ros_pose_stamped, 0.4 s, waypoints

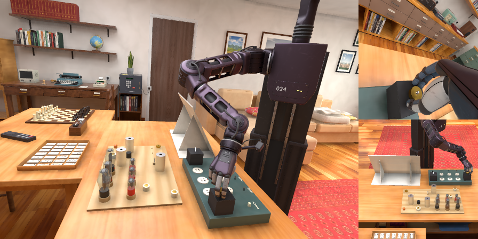R 498 -127 908, 0 0 -100, 100 -3 0, 27, tips 12 20 105, 20 59 106, 5 60 105, -8 34 54, -18 33 49. Base. Camera 1006 -31 1259, -85 -44 -28, -48 87 8
pose: {position: {x: 0.4976, y: -0.1267, z: 0.9084}, orientation: {x: -0.718, y: -0.696, z: -0.001, w: 0.001}}
gripper: {position: 0.0271}
thumb: {thumb_x: 0.0119, thumb_y: 0.0197, thumb_z: 0.1045}
index: {index_x: 0.0202, index_y: 0.0592, index_z: 0.1057}
middle: {middle_x: 0.0053, middle_y: 0.0597, middle_z: 0.1052}
ring: {ring_x: -0.0085, ring_y: 0.0336, ring_z: 0.0543}
little: {little_x: -0.0180, little_y: 0.0328, little_z: 0.0491}
base: {forward: 0.0000, left: 0.0000, turn_left: 0.000}

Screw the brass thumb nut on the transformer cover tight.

pose: {position: {x: 0.4970, y: -0.1273, z: 0.9092}, orientation: {x: -0.582, y: -0.813, z: -0.003, w: -0.002}}
gripper: {position: 0.0173}
thumb: {thumb_x: 0.0129, thumb_y: 0.0207, thumb_z: 0.1045}
index: {index_x: 0.0203, index_y: 0.0487, index_z: 0.1058}
middle: {middle_x: 0.0053, middle_y: 0.0518, middle_z: 0.1052}
ring: {ring_x: -0.0086, ring_y: 0.0335, ring_z: 0.0555}
little: {little_x: -0.0179, little_y: 0.0330, little_z: 0.0505}
base: {forward: 0.0003, left: -0.0002, turn_left: 0.000}
